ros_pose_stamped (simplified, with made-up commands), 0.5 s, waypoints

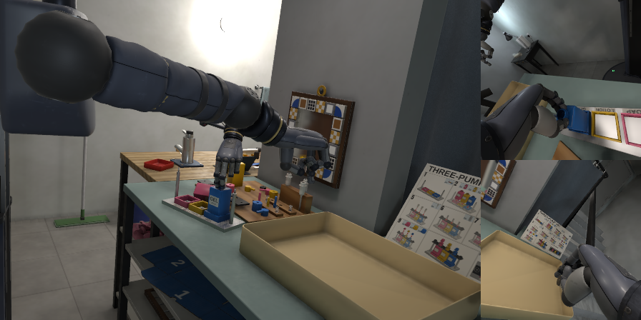R 524 -390 266, 43 1 -90, 90 -1 43, 0, tips 21 44 80, 18 47 124, 6 44 75, -10 40 66, -22 39 60. L 495 29 123, 0 -3 -100, 47 88 -2, 15, tips 14 -33 124, 23 -62 125, 6 -64 125, -10 -43 56, -22 -42 51. Base. Camera 91 -1023 456, 39 89 -22, 92 -37 12
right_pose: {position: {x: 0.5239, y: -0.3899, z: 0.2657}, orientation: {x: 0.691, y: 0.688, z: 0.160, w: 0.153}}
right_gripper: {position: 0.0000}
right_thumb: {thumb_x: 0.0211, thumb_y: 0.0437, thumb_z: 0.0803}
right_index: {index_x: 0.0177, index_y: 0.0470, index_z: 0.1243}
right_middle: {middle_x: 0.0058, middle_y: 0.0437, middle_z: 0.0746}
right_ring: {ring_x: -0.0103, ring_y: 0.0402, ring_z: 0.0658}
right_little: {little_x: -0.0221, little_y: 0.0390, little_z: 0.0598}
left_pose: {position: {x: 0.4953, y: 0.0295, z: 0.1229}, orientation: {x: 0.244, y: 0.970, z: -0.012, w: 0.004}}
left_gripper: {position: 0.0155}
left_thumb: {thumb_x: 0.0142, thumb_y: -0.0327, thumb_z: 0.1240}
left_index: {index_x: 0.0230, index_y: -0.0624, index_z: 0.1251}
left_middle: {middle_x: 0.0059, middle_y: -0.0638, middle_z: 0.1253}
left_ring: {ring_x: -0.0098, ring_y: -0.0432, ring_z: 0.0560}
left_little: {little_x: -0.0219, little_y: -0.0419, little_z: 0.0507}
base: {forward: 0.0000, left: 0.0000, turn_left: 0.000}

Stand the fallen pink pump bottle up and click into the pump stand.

right_pose: {position: {x: 0.5268, y: -0.3905, z: 0.2645}, orientation: {x: 0.691, y: 0.689, z: 0.159, w: 0.152}}
right_thumb: {thumb_x: 0.0211, thumb_y: 0.0439, thumb_z: 0.0800}
right_index: {index_x: 0.0175, index_y: 0.0477, index_z: 0.1248}
right_ring: {ring_x: -0.0103, ring_y: 0.0402, ring_z: 0.0657}
right_little: {little_x: -0.0225, little_y: 0.0383, little_z: 0.0600}
left_pose: {position: {x: 0.4938, y: 0.0300, z: 0.1009}, orientation: {x: 0.246, y: 0.969, z: -0.012, w: -0.001}}
left_gripper: {position: 0.0006}
left_thumb: {thumb_x: 0.0184, thumb_y: -0.0664, thumb_z: 0.1083}
left_index: {index_x: 0.0207, index_y: -0.0457, index_z: 0.1186}
left_middle: {middle_x: 0.0054, middle_y: -0.0470, middle_z: 0.1171}
left_ring: {ring_x: -0.0099, ring_y: -0.0434, ring_z: 0.0560}
left_little: {little_x: -0.0216, little_y: -0.0419, little_z: 0.0506}
